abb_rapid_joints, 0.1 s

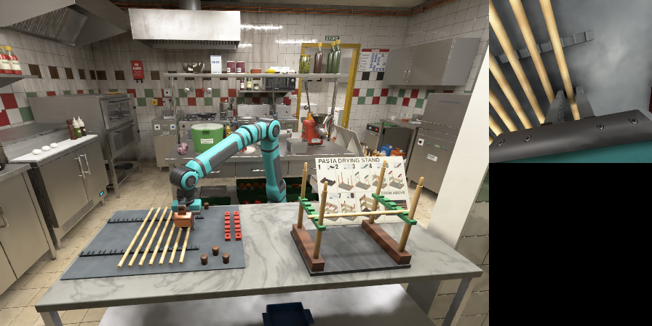R joints 66 11 95 0 74 -46, 345 -636 21, 0 0 -100, 35 94 0, 23. Base. Camera 1146 -753 589, -85 40 -34, 42 91 0
MoveAbsJ [66.0,10.6,95.4,0.2,73.9,-45.6], vmax, fine, tool0;
g_MoveTo 22.9;
Set_base [0.0,0.0,0.0];

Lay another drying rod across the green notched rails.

MoveAbsJ [66.0,10.6,95.5,0.2,73.9,-45.6], vmax, fine, tool0;
g_MoveTo 5.9;
